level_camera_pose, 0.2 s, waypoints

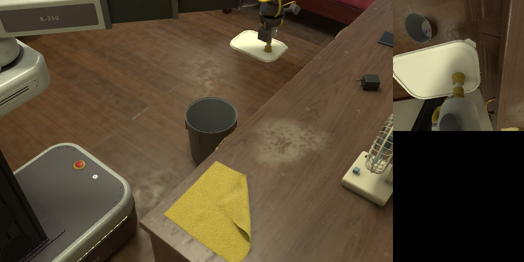R 196 721 1044, 0 100 1, 76 1 -64, 0. Camera 1560, -2 71 70, 100 2 0
R549680511500600501576501436000

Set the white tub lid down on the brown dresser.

R554681497500600500576500436000
